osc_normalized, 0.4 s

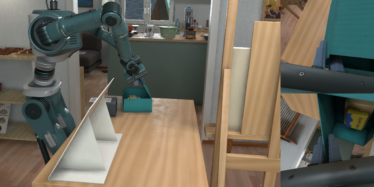R 483 9 161, 37 66 -66, -85 -5 -52, 8. L 474 176 162, 41 -69 -60, -85 -4 -53, 8. Base. Camera 414 -1687 590, 4 96 -28, 100 -3 2

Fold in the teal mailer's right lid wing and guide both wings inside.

[-0.041, -0.004, -0.030, 0.010, -0.117, -0.011, 0.84, -0.035, -0.003, -0.032, 0.005, -0.123, -0.005, 0.85, 0.000, 0.000, 0.000]
